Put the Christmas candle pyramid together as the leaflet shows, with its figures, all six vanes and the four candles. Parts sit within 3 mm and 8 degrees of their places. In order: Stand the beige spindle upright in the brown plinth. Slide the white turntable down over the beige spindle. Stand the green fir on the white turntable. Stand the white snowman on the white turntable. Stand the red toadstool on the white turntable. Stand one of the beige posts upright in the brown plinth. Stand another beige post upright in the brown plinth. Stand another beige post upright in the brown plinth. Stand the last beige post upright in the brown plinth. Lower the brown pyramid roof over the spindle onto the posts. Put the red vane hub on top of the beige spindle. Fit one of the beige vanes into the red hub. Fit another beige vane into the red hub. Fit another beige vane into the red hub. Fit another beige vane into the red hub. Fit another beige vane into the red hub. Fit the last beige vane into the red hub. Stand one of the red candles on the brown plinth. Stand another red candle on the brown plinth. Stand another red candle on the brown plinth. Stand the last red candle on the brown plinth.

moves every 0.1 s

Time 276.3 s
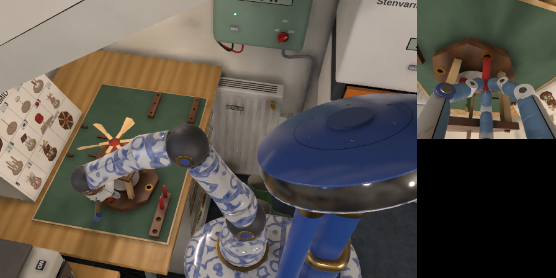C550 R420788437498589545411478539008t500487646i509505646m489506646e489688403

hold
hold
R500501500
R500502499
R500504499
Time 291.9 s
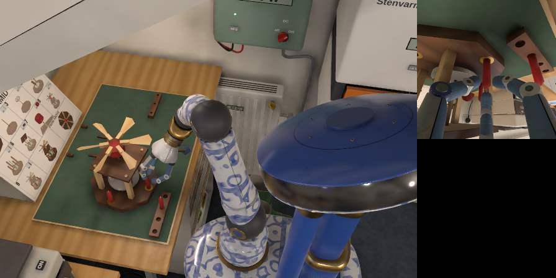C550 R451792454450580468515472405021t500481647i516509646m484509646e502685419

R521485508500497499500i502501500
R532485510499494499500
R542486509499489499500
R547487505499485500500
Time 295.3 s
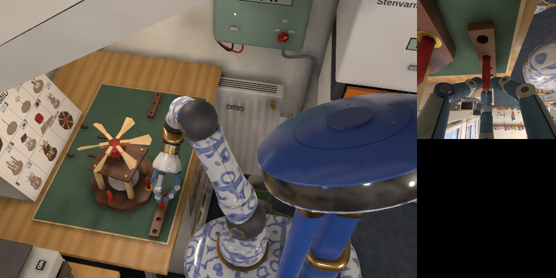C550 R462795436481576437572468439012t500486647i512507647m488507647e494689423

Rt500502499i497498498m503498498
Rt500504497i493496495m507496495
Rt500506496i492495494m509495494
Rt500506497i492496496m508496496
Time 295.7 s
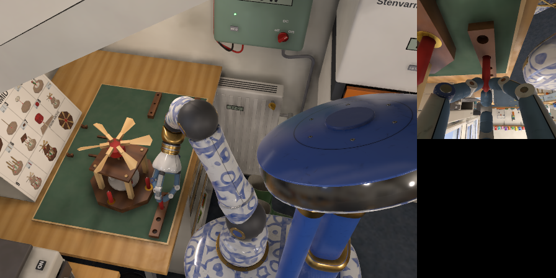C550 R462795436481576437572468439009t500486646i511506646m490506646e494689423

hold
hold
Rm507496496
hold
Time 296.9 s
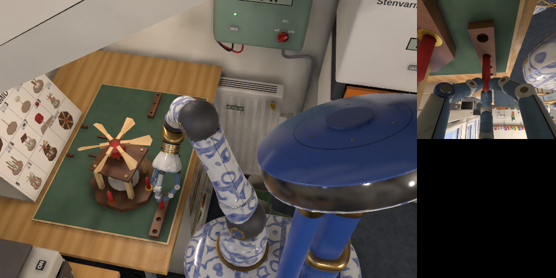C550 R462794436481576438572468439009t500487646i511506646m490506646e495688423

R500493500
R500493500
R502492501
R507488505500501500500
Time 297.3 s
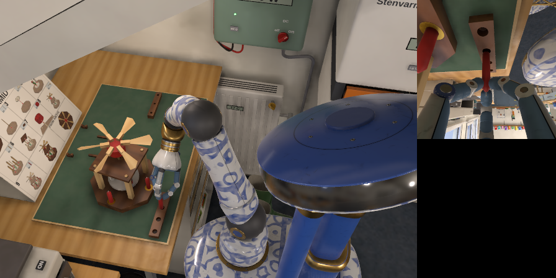C550 R462791436481576438572468439009t500487646i511506646m490506646e497687422

R513482511
R521478522500502500500
R526477534500502499500
R524477546500503499500
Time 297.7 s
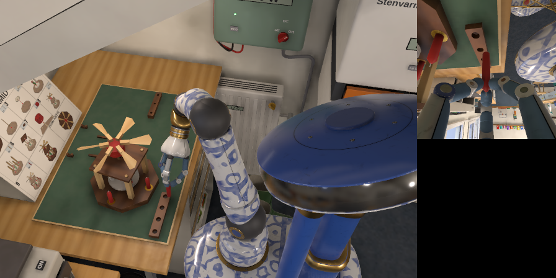C550 R468784443479576438571468437009t500487646i511506646m490506646e501686422

R517480552500503500500
R505485558500503500500
R493489559500503500500
R480495557500504499500
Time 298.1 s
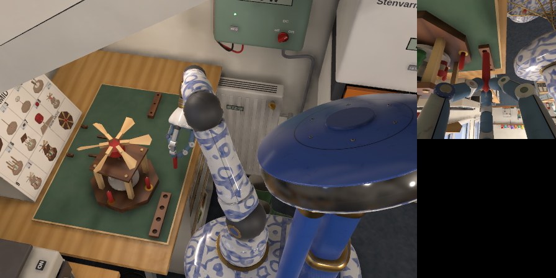C550 R471775469476576440567468433009t500487646i511506646m490506646e496692434

R469500552501504500500
R457507541501504500500
R450512529501504501500
R446517514501505501500
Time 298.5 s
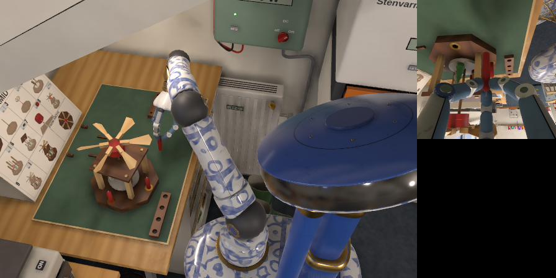C550 R455777486474577442564468430009t500487646i511506646m490506646e486705447

R448519502501504501500
R457520494500503501500
R468519492500502501500
R483514493
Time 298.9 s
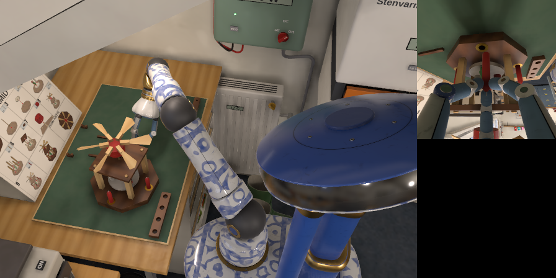C550 R437785485472577442561468427009t500487646i511506646m490506646e479711447

R492509495i492496496m506496497
hold
hold
R500500500501501500500
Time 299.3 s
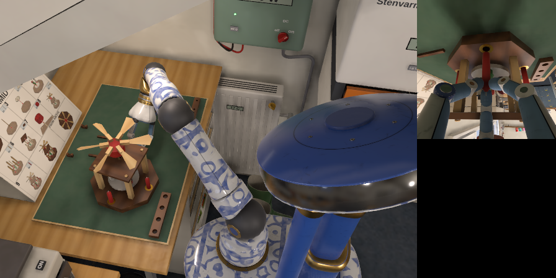C550 R435787483471577443561469427009t500487646i511506646m490506646e478711447

hold
hold
R501501500
R501503500
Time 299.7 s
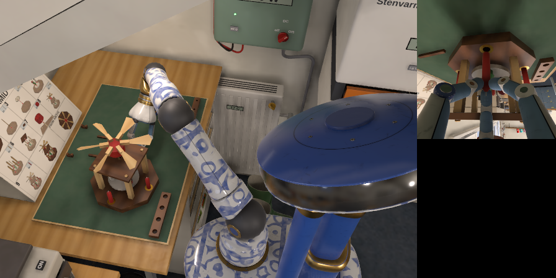C550 R435787483471577444560469426009t500487646i511506646m490506646e478711446

R500505500
R500507500
R500506500
R500503500
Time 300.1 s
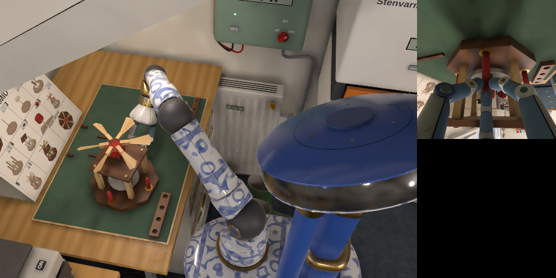C550 R435789483471577444560469426009t500487646i511506646m490506646e478712447

R500501500
hold
hold
R500502500500500499500
R500504500501500498500
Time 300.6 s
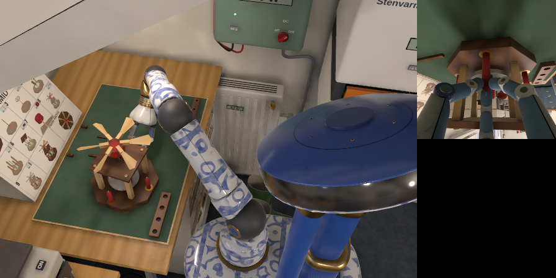C550 R435790483471577444560469426009t500487646i511506646m490506646e478712447

R499507499502500498500
R499508499
R499506499501500499500
R500504500
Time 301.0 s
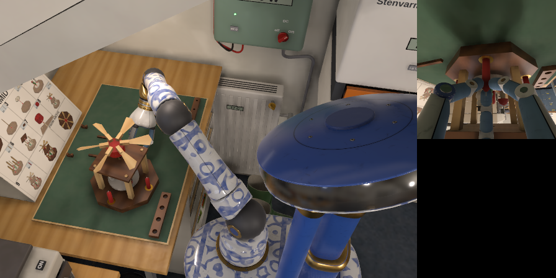C550 R435793483473579445559469426009t500487646i511506646m490506646e477713446

hold
hold
hold
Rt500503499i496498498m503498499
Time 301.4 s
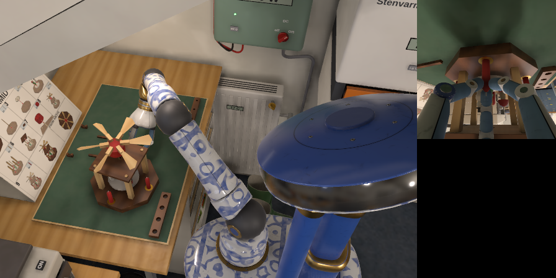C550 R435793483473579445559469426009t500487646i511506646m489506646e477713446

Rt500499500i500499500m501500500
Ri501500500m499500500
Rt500498500i502501500m499501500
Rt500498500i502501500m498501500
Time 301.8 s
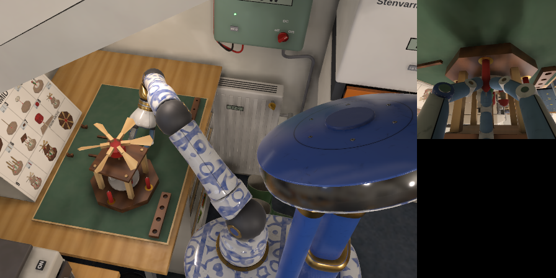C550 R435794483473579446559469426013t500485646i512507646m488507647e477713446

Rt500497500i503502500m498501500
Rm498501500
Ri503502500m497502500
Rt500499500i502501500
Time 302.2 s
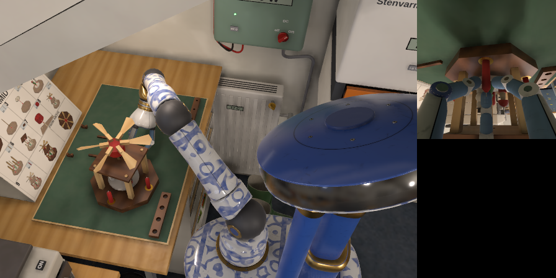C550 R435794483473579445559469426020t500482646i516509646m485509647e476713446

hold
R500499501
R501496502
R503492506
R505488512
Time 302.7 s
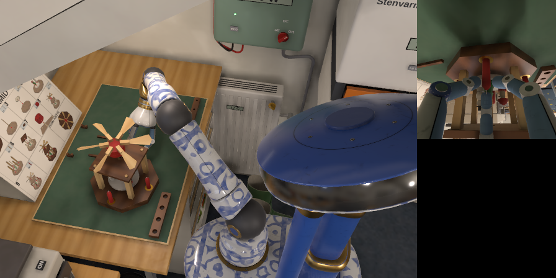C550 R435793484473579445559469426021t500482646i516509646m484509647e477713447

R506485523500502500500t500494500i505503500m495503500
R507484535500505500500t500488500i510506500m490506500
R511484546501509500500
R518485551501512499500
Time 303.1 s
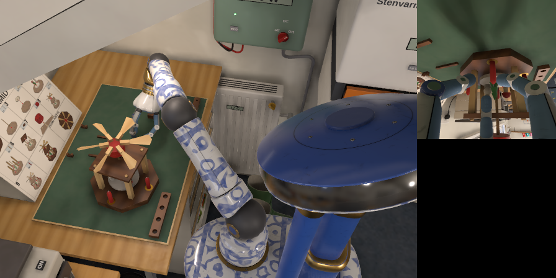C550 R438786498470580448554470422039t500472646i524514646m476513647e480717455

R527485545500515500500
R536485529500518500500
R541486505500519501500i501500500
R540489480501518501500
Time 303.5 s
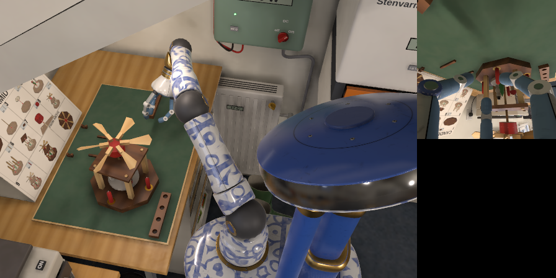C550 R451780511458580457534469411044t500470646i526515647m474515647e489715459

R533493462500516500500
R525495453499513500500
R516497458499508500500
R508499471499504499500
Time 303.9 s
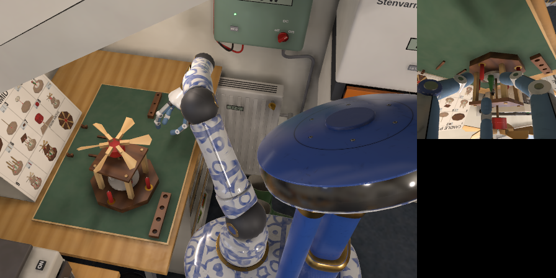C550 R462778497450579465517470406044t500470646i526515647m474515647e495697442

R504500485500502499500
R501500494
hold
hold
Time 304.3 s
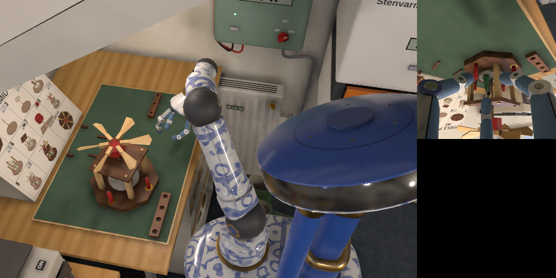C550 R464777491449579467514470406044t500470646i526515647m474515647e496694438

hold
hold
hold
hold
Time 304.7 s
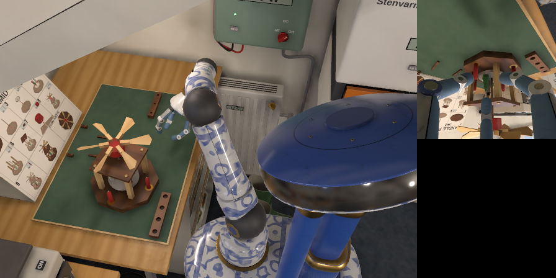C550 R464778491449579466515469406044t500470646i526515647m474515647e496694438

hold
hold
hold
hold
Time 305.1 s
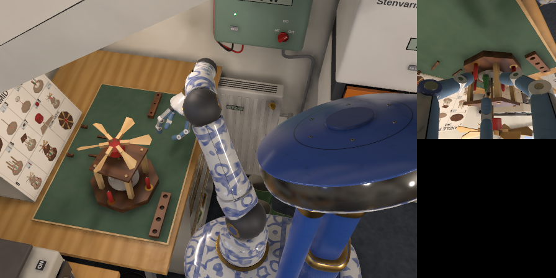C550 R463778491449579466515469406044t500470646i526515647m474515647e496694438

done
